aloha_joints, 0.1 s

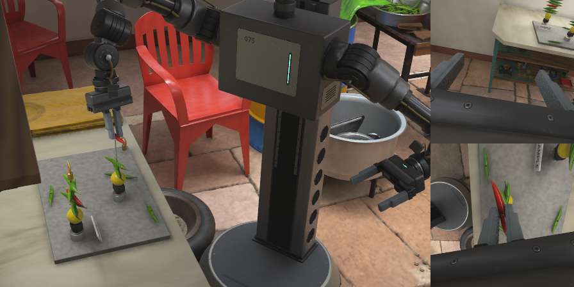R joints 124 23 -126 89 -52 33 -90, 603 -177 231, 9 24 -97, 94 -34 0, 11. L joints -32 50 60 128 -59 14 -113, 397 459 195, 80 -52 -30, -55 -83 -5, 110. Torso joints 675. Camera 1588 829 1040, -70 -49 -52, -58 81 2
[-0.555, 0.866, 1.048, 2.237, -1.027, 0.250, -1.974, 1.00, 2.172, 0.409, -2.196, 1.554, -0.913, 0.571, -1.565, 0.10, 0.675]

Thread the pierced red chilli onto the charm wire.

[-0.555, 0.866, 1.048, 2.237, -1.027, 0.250, -1.974, 1.00, 2.161, 0.411, -2.196, 1.558, -0.907, 0.558, -1.563, 0.08, 0.675]
